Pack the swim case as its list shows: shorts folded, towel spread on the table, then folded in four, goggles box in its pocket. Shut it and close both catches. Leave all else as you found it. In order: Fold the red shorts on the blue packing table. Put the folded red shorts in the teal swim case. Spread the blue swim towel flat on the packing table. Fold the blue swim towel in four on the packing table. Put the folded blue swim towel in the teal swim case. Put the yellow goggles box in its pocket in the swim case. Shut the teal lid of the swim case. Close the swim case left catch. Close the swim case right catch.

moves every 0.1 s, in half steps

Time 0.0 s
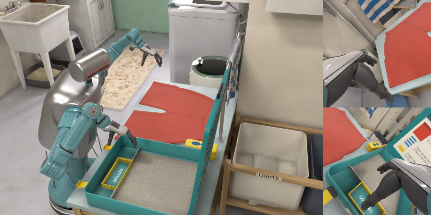C536 R443743516500600500600500491096t515488623i521606624m504606625e376739479 L473739704500600500400500509096t515512623i521394624m504394625e407734748

hold
L500500498
L499502494496500501500
L499504484492502503500
L497506472487504504500
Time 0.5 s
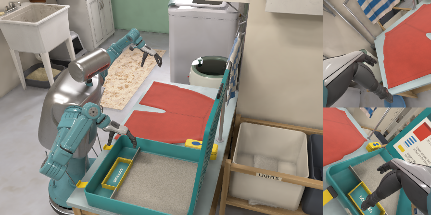C536 R443743516500600500600500491096t515488623i521606624m504606625e376739479 L472740702499600497400499509096t515512623i521394624m504394625e408734748

L495508458479504508500
L489508447473504511500
L487508437468506514500
L481506428461506519500
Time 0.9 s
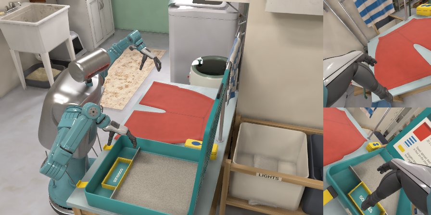C536 R443743516500600500600500491096t515488623i521606624m504606625e376739479 L470741691492597479401494514096t515512623i521394624m504394625e409735747

L476502419455504524500e504498501
L469496414450502529500e502498500
L464488409445500536500e504500501
L460480408441498545500e506502499
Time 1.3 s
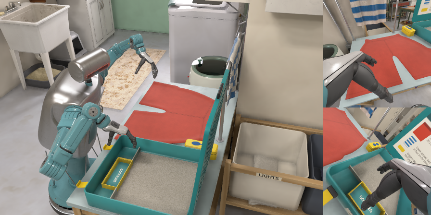C536 R443743516500600500600500491096t515488623i521606624m504606625e376739479 L463740671472580448404480520096t515512623i521394624m504394625e410735747

L458466410438496553500e508502499
L459454414436492562500e508502499
L464442421435490572500e511504496
L474432431435488582500e510504498
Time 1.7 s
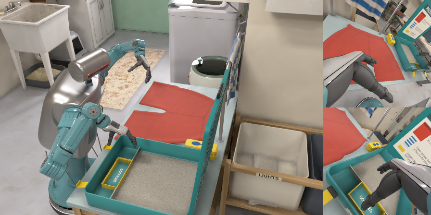C536 R443743516500600500600500491096t515488623i521606624m504606625e376739479 L454729652450531419418451531096t515512623i521394624m504394625e412735746

L486424444437486592500e508502499
L504422455440484602500e511502496
L525428467442482611500e510504496
L547440480445482619500e510504496
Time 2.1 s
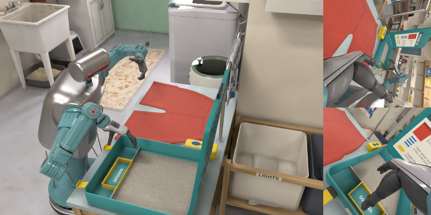C536 R443743516500600500600500491096t515488623i521606624m504606625e376739479 L455710641465459416461424553096t515512623i521394624m504394625e415736746

L567458488451484626500e510502498
L584482496454484632500e510502498
L594512502457484637500e513504494
L596540506459484639500e513504494
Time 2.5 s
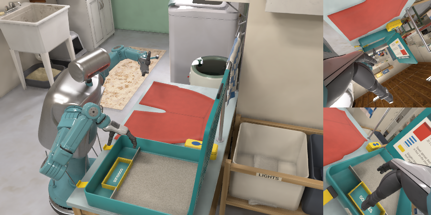C536 R443743516500600500600500491096t515488623i521606624m504606625e376739479 L474705641533430437523441577096t515512623i521394624m504394625e417736745

L594564506463482636500e515504493
L588576507469478627500e519500491
L580578506479474611500e524492488
L570572504488472595500e530486485
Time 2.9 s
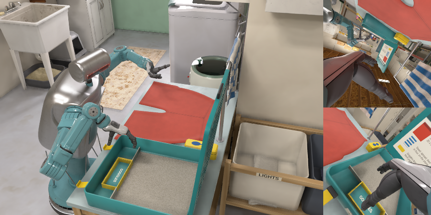C536 R443743516500600500600500491096t515488623i521606624m504606625e376739479 L496721643588477459541494591096t515512623i521394624m504394625e421736743

L555568501498474584500e533482482
L536566496507478576500e535480480
L513564494512484571500e535482478
L492564489516490568500
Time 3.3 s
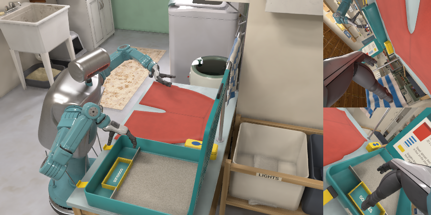C536 R443743516500600500600500491096t515488623i521606624m504606625e376739479 L504737643592531475523511597096t515512623i521394624m504394625e429733739

L472560489520496568500
L453552488521502565500
L439544488521508561500
L431536490522512557500
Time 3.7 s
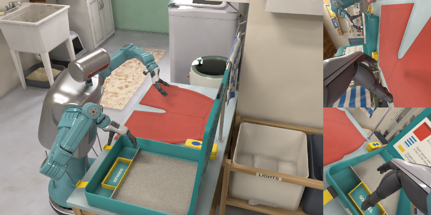C536 R443743516500600500600500491096t515488623i521606624m504606625e376739479 L494751641567572482520506598096t515512623i521394624m504394625e435729734

L423524491521514553500e522474476
L420514496521516549500e518470477
L423504499520518545500e517478481
L427498502517520542500e517484481
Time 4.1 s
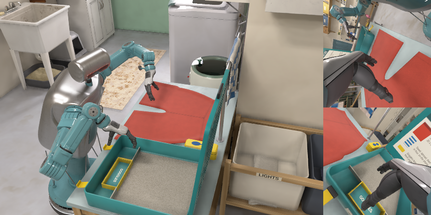C536 R443743516500600500600500491096t515488623i521606624m504606625e376739479 L476755640535593489530500595096t515512623i521394624m504394625e439724730

L432492504515520538500e515486481
L438488505514518532500e511484484
L446486507513518526500e510486486
L457488507510516523500e507488491
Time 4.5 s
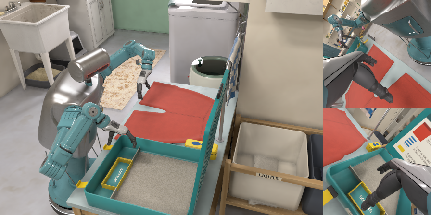C536 R443743516500600500600500491096t515488623i521606624m504606625e376739479 L462753642511599496543499590096t515512623i521394624m504394625e441720726

L466488506507512517500
L474490504506508513500
L482492503504506510500
L490496502
